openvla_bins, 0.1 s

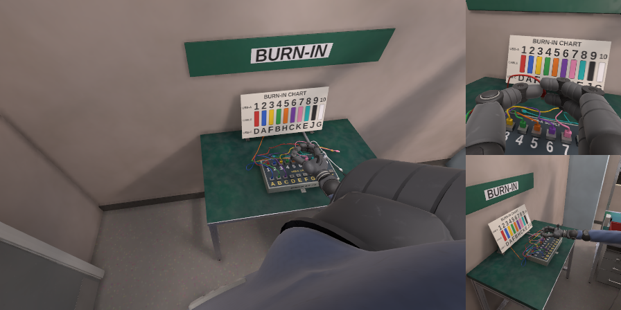R 328 -40 1037, -30 -68 67, 95 -24 19, 0, tips 0 -13 159, 15 4 159, -15 13 161. Base. Head -35 50. Camera 953, 0 -64 -77

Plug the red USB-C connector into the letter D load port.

122 145 121 128 128 128 0 128 128 128 128 128 128 128 128 128 128 128 128 128 128
